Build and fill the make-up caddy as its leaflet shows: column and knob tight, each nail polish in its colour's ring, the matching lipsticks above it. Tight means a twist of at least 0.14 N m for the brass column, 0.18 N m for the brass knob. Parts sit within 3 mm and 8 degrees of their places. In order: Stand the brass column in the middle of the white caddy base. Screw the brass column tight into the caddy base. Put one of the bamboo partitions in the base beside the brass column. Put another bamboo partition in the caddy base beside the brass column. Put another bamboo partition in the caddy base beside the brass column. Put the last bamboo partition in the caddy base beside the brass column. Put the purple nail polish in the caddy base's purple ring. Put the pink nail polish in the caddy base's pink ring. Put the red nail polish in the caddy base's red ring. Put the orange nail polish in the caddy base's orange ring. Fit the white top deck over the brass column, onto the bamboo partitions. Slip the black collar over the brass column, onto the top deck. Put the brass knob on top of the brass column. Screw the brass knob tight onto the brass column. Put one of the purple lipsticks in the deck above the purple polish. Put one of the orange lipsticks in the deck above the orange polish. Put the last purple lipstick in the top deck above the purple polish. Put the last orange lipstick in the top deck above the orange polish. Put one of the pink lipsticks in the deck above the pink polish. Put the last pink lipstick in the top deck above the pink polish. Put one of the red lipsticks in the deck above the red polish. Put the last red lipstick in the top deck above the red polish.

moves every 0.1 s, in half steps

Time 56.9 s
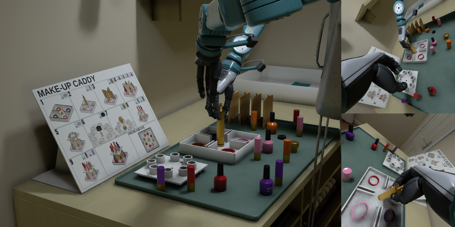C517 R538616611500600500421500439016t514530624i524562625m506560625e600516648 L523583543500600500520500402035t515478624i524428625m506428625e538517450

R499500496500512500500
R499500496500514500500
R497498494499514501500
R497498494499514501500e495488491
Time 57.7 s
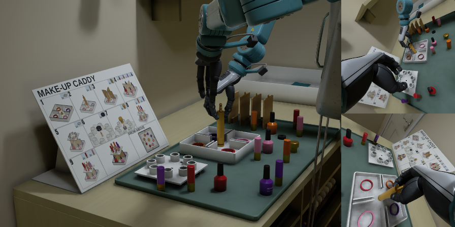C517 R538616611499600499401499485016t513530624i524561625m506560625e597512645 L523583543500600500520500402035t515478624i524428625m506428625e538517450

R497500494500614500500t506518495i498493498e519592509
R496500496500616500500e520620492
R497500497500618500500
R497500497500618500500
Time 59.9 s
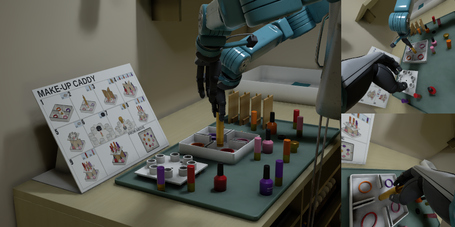C517 R538617611500600500478500598027t516525625i524568626m506567625e599548628 L523583543500600500520500402035t515478624i524428625m506428625e538517450

R500498500500396500500
R500500500500396500500
R500500500500396500500t500501500
R500500500497396500500e536458571
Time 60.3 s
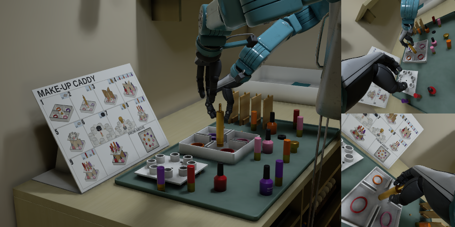C517 R538616611500600501416499554029t515525625i524569626m506568625e608545646 L523583543500600500520500402035t515478624i524428625m506428625e538517450

R500500500497396500500
R500500500499396499500e511440544
R499500499499402499500e485422522
R496498501497434500500
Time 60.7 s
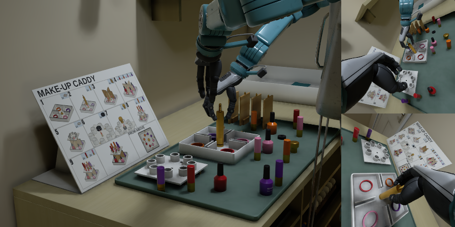C517 R538617610500600501402501480028t515526625i524569626m506568625e610532655 L523583543500600500520500402035t515478624i524428625m506428625e538517450

R494496503499468501500
R499500501497482500500
R499498501499486499500
R497498500500486500500
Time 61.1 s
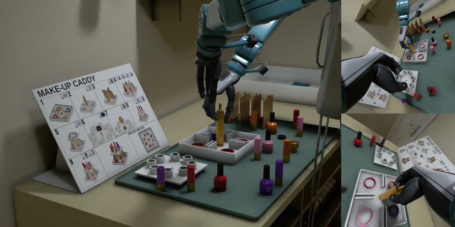C517 R538617611500600500408500462028t515526625i524569626m506568625e607525655 L523583543500600500520500402035t515478624i524428625m506428625e538517450

R499500499500486500500
R500500500500486500500
R501500499500486500500
R500500500500486500500
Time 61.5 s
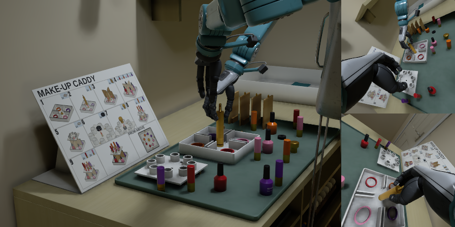C517 R538616611500600500412500452028t515526625i524569626m506568625e604520652 L523583543500600500520500402035t515478624i524428625m506428625e538517450

R496500501500488500500e469462469
R496498501500488503500
R500498500500486500500e473472468
R501500499499484499500e481482477
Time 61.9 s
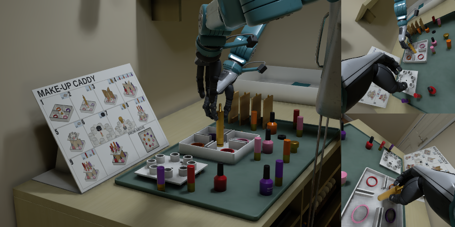C517 R537616611498600500418499443028t515526625i524569626m506568625e598514646 L523583543500600500520500402035t515478624i524428625m506428625e538517450

R501500499500484497500e496496493
R501502499501458499500e503516500
R500500500500422500500e500540494
R501500501500402500500e496564484
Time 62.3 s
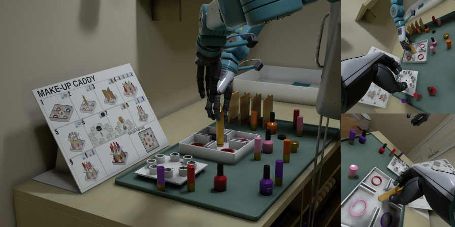C517 R537616610499600500441499419028t515525625i524569626m506568625e597517645 L523583543500600500520500402035t515478624i524428625m506428625e538517450

R500500503501400499500e490582463
R501502501501412499500e487582441
R501502501501430499500
R503502500500454500500
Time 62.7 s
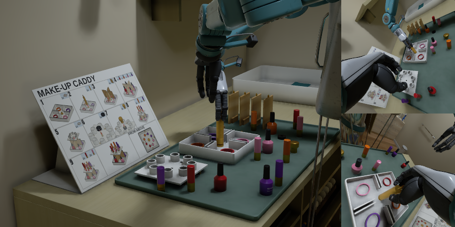C517 R538616611500600500502500400028t515525625i524569626m506568625e594533633 L523583543500600500520500402035t515478624i524428625m506428625e538517450

R500500497500480500500
hold
R500500500
hold
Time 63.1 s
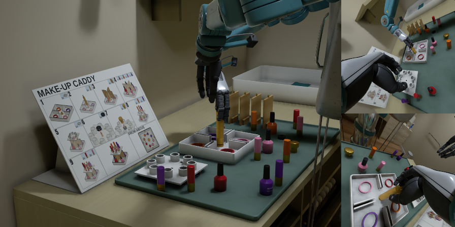C517 R538616611500600500511500401028t515525625i524569626m506568625e593536628 L523583543500600500520500402035t515478624i524428625m506428625e538517450

hold
Rt500507500i500494500m500495500e504506502
hold
Ri500494500m500495500
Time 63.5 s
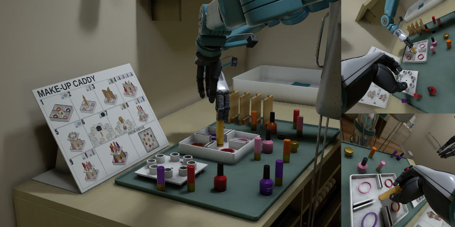C517 R538616611500600500510500401021t515529625i524565626m506565625e593536629 L523583543500600500520500402035t515478624i524428625m506428625e538517450

Rt500500499i500494500m500495500
Ri500494500m501500500
R500500500500502500500t500507498i499498499m500499499
R500500500t501515497i499497498m500497498e507506510
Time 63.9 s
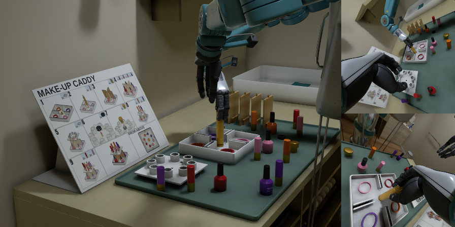C517 R538616611500600500510500400019t515528625i525561626m507563625e594536629 L523583543500600500520500402035t515478624i524428625m506428625e538517450

R499500501500506500500t501516496m500495498e508504517
R499500499500526500500i499495498e518486549
R500500497500548500500i499494498m500494498
R501500499499570501500
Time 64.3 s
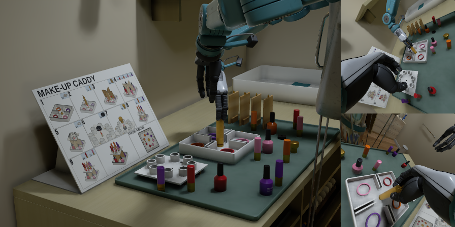C517 R538616611500600501491501400017t515531624i524562625m507563625e598534639 L523583543500600500520500402035t515478624i524428625m506428625e538517450

R499500499499592501500
R499500499499588501500t502516495i498493498m499493497
R501500499499556501500t502517495m499492497
R500500500499528501500
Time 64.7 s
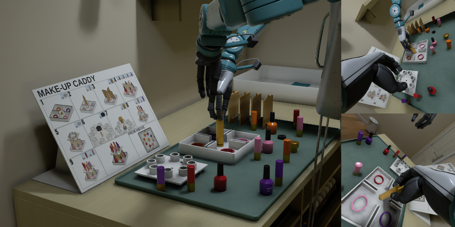C517 R538617611500600501439500421016t515531624i524562625m506563625e603525651 L523583543500600500520500402035t515478624i524428625m506428625e538517450

R499500499500516500500
R499500499500514500500i499492498
R499500499500516500500
R499500499500516500500
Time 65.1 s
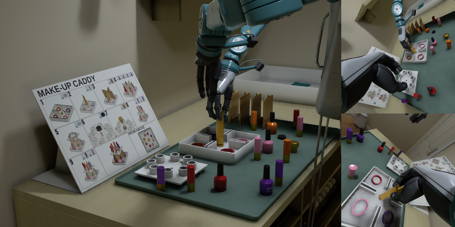C517 R538617611500600501430500429016t515531624i524562625m506563625e602521650 L523583543500600500520500402035t515478624i524428625m506428625e538517450

R499500499500516500500
R499500499500516500500
R499500499500514500500
R499500499500514500500
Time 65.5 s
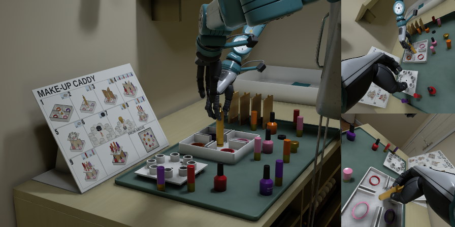C517 R538617611500600500422500437016t515531625i524561625m506563625e600517648 L523583543500600500520500402035t515478624i524428625m506428625e538517450

R500500500500516500500
R500500500500516500500
R499498499499516501500
R497498497499514501500e493494493
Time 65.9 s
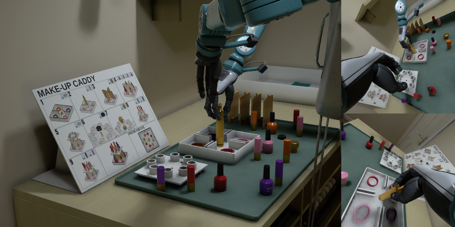C517 R538616611499600500415499447016t515531625i524561625m506563625e597513645 L523583543500600500520500402035t515478624i524428625m506428625e538517450

R496498498500534500500e495494494
R496498498500574500500e495494491
R497500500500608500500e501520499
R497500500500618500500e515568510
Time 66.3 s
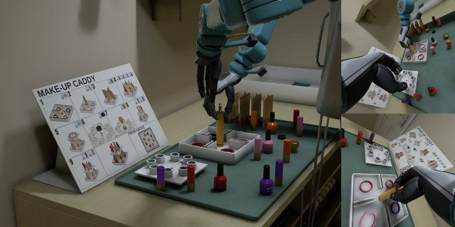C517 R538616610499600499400499494016t515530625i524560625m506562625e597514645 L523583543500600500520500402035t515478624i524428625m506428625e538517450

R499500499501618499500e522608507
R499500501501618499500e514616479
R500500503500618500500
R500500503500618500500
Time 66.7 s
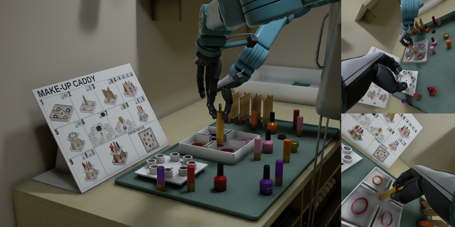C517 R537616610500600500431500573016t515531625i524561625m506562625e599535641 L523583543500600500520500402035t515478624i524428625m506428625e538517450

R499500501501618501500e486574409
R499500501501618501500e494578394
R501500501500608500500
R504502502500586500500
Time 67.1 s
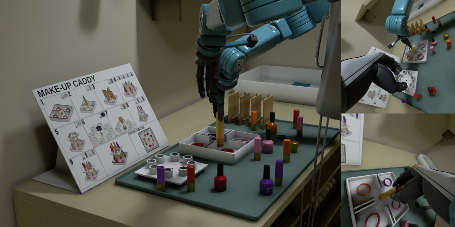C517 R537616611500600500510500599016t515531625i524561625m506563625e596548619 L523583543500600500520500402035t515478624i524428625m506428625e538517450

R503500500501558499500
R503500500501528499500
hold
hold
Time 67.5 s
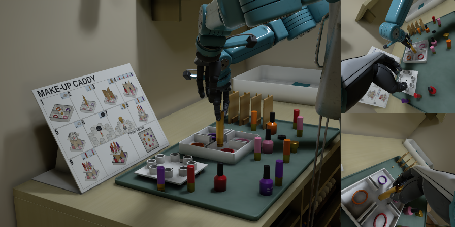C517 R537617611500600500537500593016t516531625i525561626m506562625e593546610 L522583543500600500520500402035t515478624i524428625m506428625e538517450

Rt501514496i498494498m500495498
Rt500505498i499498499m500498499
R501500501500496500500t500499500i500501500m500501500
R501500501500492500500t500499500m500501500
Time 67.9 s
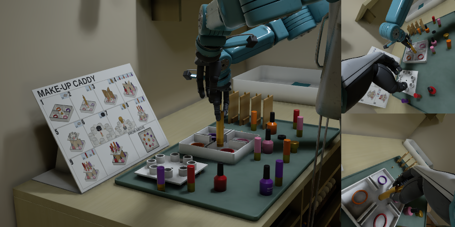C517 R538617611500600500536500593018t516530625i524562626m506563625e593546610 L522583543500600500520500402035t515478624i524428625m506428625e538517450

R501500501500468500500t500499500i500502500m500502500e508502544
R500500500500442500500t499498500i500502500m500503500
R501502501500418500500t499495500i500506500m500505500
R501502501500402500500i500505500e546520591
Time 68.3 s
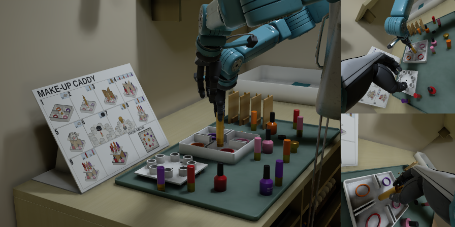C517 R538617611500600501498499600024t516527625i525565626m506566625e597547623 L523583543500600500520500402035t515478624i524428625m506428625e538517450

R500500500499396499500t499498500i499503500m500502500
R499500499497396500500
R500500500499396501500
R500500500500396500500
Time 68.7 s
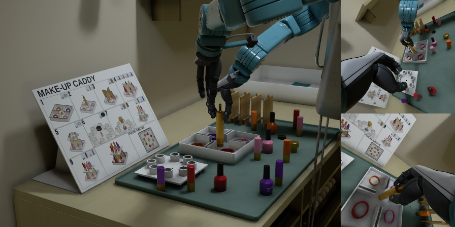C517 R538617611500600501428499570029t515525625i524568626m506568625e606547642 L523583543500600500520500402035t515478624i524428625m506428625e538517450

R500500500499396499500e533456571
R500500500499396499500
R500500500497394500500e512440546
R499500499497400500500e486420524
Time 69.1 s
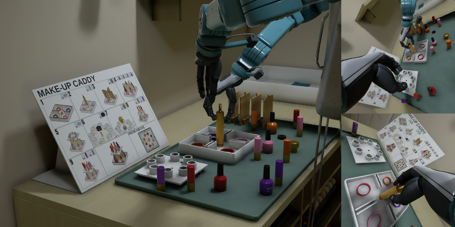C517 R538617610500600501400500498029t515525625i524568626m506568625e611536655 L523583543500600500520500402035t515478624i524428625m506428625e538517450

R497498503499434501500
R496496504499468501500
R497498503499484499500
R497498503499486499500
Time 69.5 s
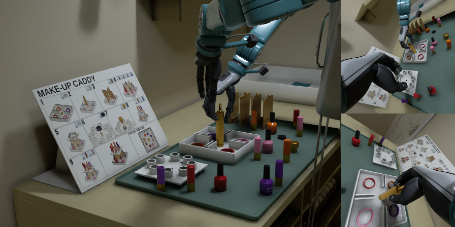C517 R538617611500600501407500464029t515525625i524568626m506568625e608527655 L523583543500600500520500402035t515478624i524428625m506428625e538517450

R497500500500486500500
R499500499500486500500
R500500500500486500500
R501500499499486499500
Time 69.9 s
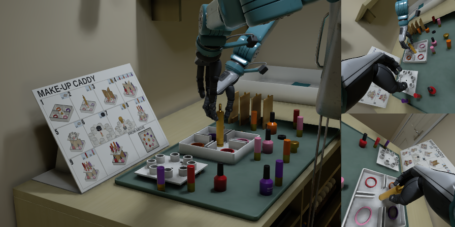C517 R538617611500600500411500454029t515525625i524568626m506568625e604522653 L523583543500600500520500402035t515478624i524428625m506428625e538517450

R500500500499486499500
R496498501500486503500
R493498501500486503500
R500498500500486500500e473472468
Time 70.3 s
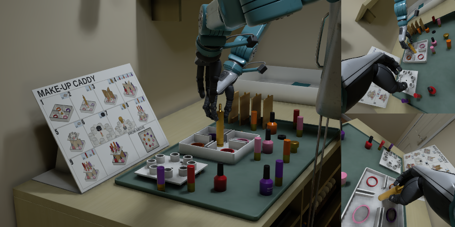C517 R537617611499600500416499445029t515525625i524568626m506568625e598515647 L523583543500600500520500402035t515478624i524428625m506428625e538517450

R501498499500486500500e489486485
R504502499500482497500e499506499
R500500500501454499500e503518500
R500500500501418499500e500544494
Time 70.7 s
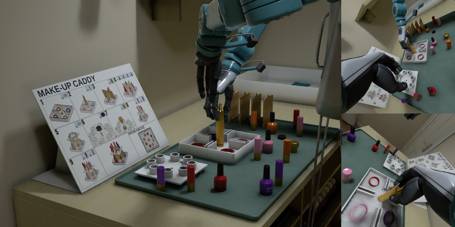C517 R537616610498600499428498430029t515525625i524568626m506568625e597515645 L523583543500600500520500402035t515478624i524428625m506428625e538517450

R503502503503398497500t500501499e496568481
R501504504501398499500e490584457
R500502503501414499500e485580437
R501502501501432499500
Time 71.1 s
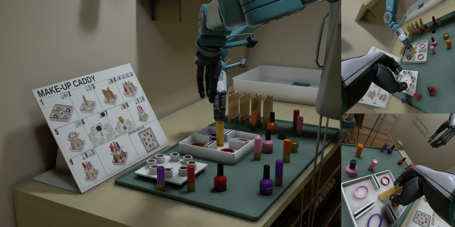C517 R537616611500600500491500400028t515526624i524568626m506568625e595531637 L523583543500600500520500402035t515478624i524428625m506428625e538517450

R503502500500456500500
hold
R500500497500496500500
hold
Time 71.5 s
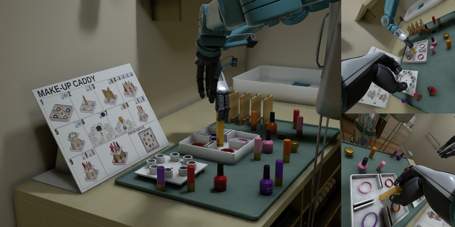C517 R538617611500600500511500401028t515526624i524568626m506568625e593536628 L523583543500600500520500402035t515478624i524428625m506428625e538517450

R499500499t500499500i500499500
Rt500504500i500494500m500495500
Re505504506
Ri500494499m500495500
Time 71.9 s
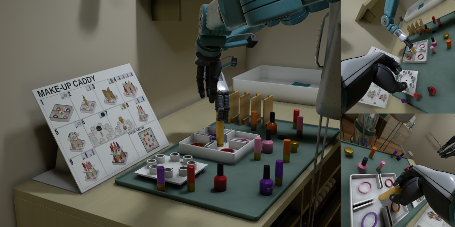C517 R538617611500600500511500401022t515528624i524564626m506565625e593537628 L523583543500600500520500402035t515478624i524428625m506428625e538517450

Rt500498500i500494500m500495500
Rt500498500i500494500m500495500
R500500500500502500500t500503500i500499500m500499500
Rt501510498i499497498m500498498
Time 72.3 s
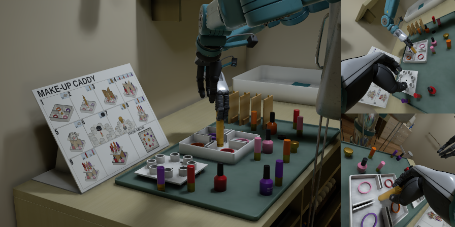C517 R538616610500600500510500401019t515526624i524560626m506561626e593537629 L523583543500600500520500402035t515478624i524428625m506428625e538517450

Rt501516496i499495497m500496497e505504506
R499500501501516501500t501515496i498493497m500493497
R500500500500540500500t501514496i498491497m500492497
R500500500499558501500
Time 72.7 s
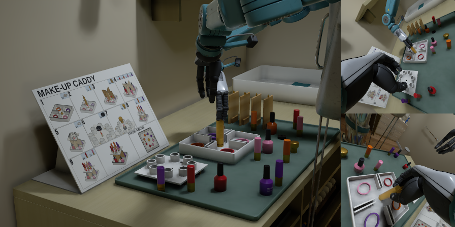C517 R538617611500600501496501400016t515530624i524561625m506562625e597535637 L523583543500600500520500402035t515478624i524428625m506428625e538517450

R499500501499580501500
R499500501500596500500i499492498
R501498501499576501500
R501500501499542501500
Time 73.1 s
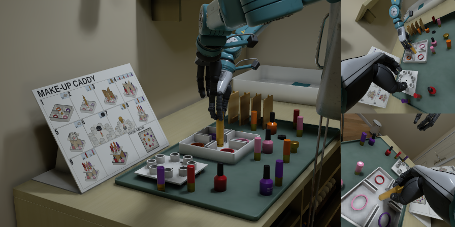C517 R538617610500600501442500419016t515530624i524560625m507562625e603525650 L523583543500600500520500402035t515478624i524428625m506428625e538517450

R500500503500522500500
R501500501500516500500
R500500500500516500500
R499500501500516500500
